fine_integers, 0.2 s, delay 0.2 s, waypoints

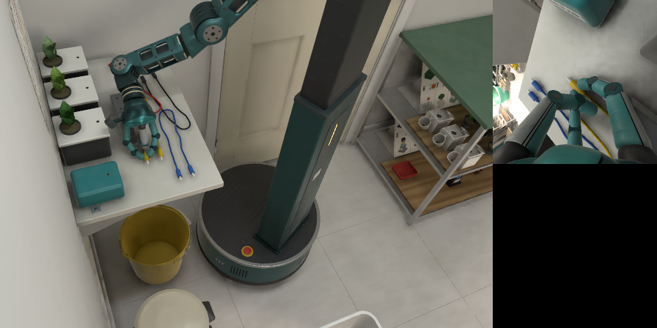R 176 455 16, -49 28 -83, 72 -42 -56, 18, tips 0 26 116, 12 7 150, -11 6 150. Base. Camera -451 998 1060, 30 -54 -79, -78 -61 12
17598,45505,1622,-22512,-12987,3988,1807,0,2639,11596,1158,669,15025,-1060,612,14958,0,0,0

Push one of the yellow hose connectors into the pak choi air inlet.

17720,45347,2622,-22533,-13004,3892,402,0,2642,11593,-604,-309,13838,653,-338,13798,87,0,-10
